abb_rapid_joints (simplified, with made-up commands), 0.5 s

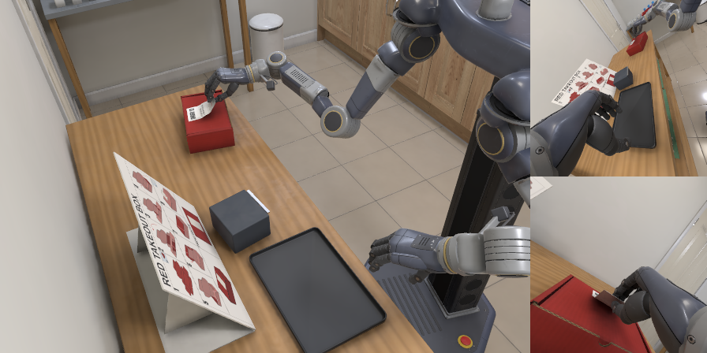R joints 7 41 58 77 41 -66 -75, 617 -464 116, 69 1 -72, 72 0 69, 0, tips 15 39 122, 21 54 126, 5 54 125, -11 49 119, -27 53 109. L joints 100 59 -60 108 105 -93 -45, 352 347 192, 14 -16 -98, -62 75 -21, 50, tips 15 -15 125, 21 -79 125, 4 -79 125, -12 -80 122, -27 -82 109. Torso joints 586. Base. Camera 664 812 916, -11 -73 -67, -98 21 -6
T_ROB_R: MoveAbsJ [6.9,40.8,57.6,76.5,41.3,-66.3,-74.9], v10, fine, tool0;
T_ROB_R: g_MoveTo 0.3;
T_ROB_R: Set_thumb [15.0,38.6,122.4];
T_ROB_R: Set_index [20.9,53.6,125.6];
T_ROB_R: Set_middle [4.6,54.2,125.0];
T_ROB_R: Set_ring [-11.3,48.5,118.8];
T_ROB_R: Set_little [-27.3,52.6,109.3];
T_ROB_L: MoveAbsJ [99.7,59.2,-59.9,107.6,104.9,-92.7,-45.2], v10, fine, tool0;
T_ROB_L: g_MoveTo 49.5;
T_ROB_L: Set_thumb [14.8,-14.7,124.7];
T_ROB_L: Set_index [21.2,-79.1,125.4];
T_ROB_L: Set_middle [4.0,-79.4,125.3];
T_ROB_L: Set_ring [-12.4,-80.3,121.8];
T_ROB_L: Set_little [-27.3,-82.1,109.5];
Set_torso [585.8];
Set_base [0.0,0.0,0.0];

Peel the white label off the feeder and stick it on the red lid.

T_ROB_R: MoveAbsJ [10.7,48.5,48.0,73.7,16.3,-73.7,-58.7], v80, fine, tool0;
T_ROB_R: g_MoveTo 34.2;
T_ROB_R: Set_thumb [14.9,17.6,124.2];
T_ROB_R: Set_index [20.9,66.6,125.6];
T_ROB_R: Set_middle [4.6,66.2,125.0];
T_ROB_R: Set_ring [-12.5,66.2,121.8];
T_ROB_R: Set_little [-27.5,68.8,109.4];
T_ROB_L: MoveAbsJ [99.8,59.2,-59.9,107.6,104.9,-92.7,-45.2], v10, fine, tool0;
T_ROB_L: g_MoveTo 49.2;
T_ROB_L: Set_thumb [14.9,-14.6,124.7];
T_ROB_L: Set_index [21.2,-78.9,125.4];
T_ROB_L: Set_middle [4.1,-79.1,125.4];
T_ROB_L: Set_ring [-12.4,-80.6,121.7];
T_ROB_L: Set_little [-27.4,-82.6,109.4];
Set_base [0.0,-0.2,0.0];
